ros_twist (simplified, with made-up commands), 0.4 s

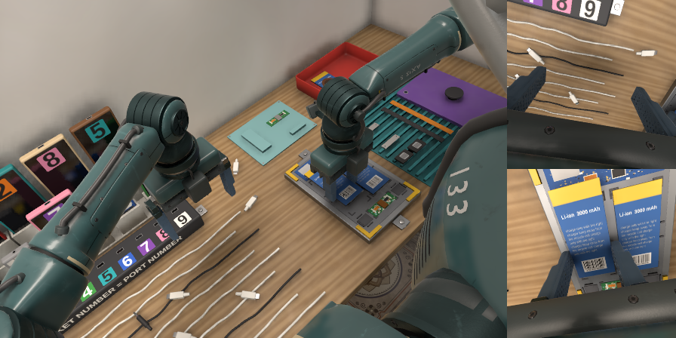R 371 -101 37, 0 0 -100, 1 -100 0, 49. L 458 144 128, 0 0 -100, 0 -100 0, 110. Base. Camera 64 247 655, 57 -32 -76, -63 -76 -16

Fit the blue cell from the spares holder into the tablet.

right_twist: {linear: {x: -0.024, y: -0.002, z: -0.009}, angular: {x: 0.00, y: -0.01, z: -0.02}}
right_gripper: {position: 0.045}
left_twist: {linear: {x: 0.000, y: 0.000, z: 0.000}, angular: {x: 0.00, y: 0.00, z: 0.00}}
left_gripper: {position: 0.110}
cmd_vel: {linear: {x: 0.000, y: 0.000}, angular: {z: 0.000}}
